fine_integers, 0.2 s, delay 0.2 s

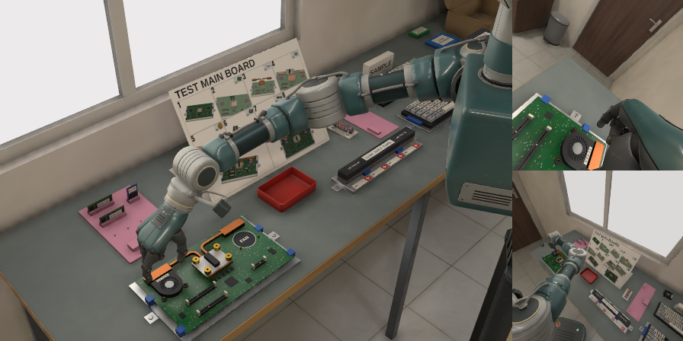R 614 206 879, 2 0 -100, 50 86 1, 43, tips 16 8 124, 15 87 125, 6 44 74, -10 40 65, -22 39 59. Base. Camera 189 948 1802, 23 -75 -63, -96 -29 0
61373,20602,87860,8135,30180,140,4254,1558,764,12414,1509,8677,12529,597,4359,7383,-972,3977,6539,-2155,3936,5933,0,0,0

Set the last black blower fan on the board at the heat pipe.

61367,20626,88502,8137,30197,130,4170,1564,728,12414,1504,8532,12530,598,4437,7316,-973,3982,6505,-2137,3937,5937,-13,2,-3
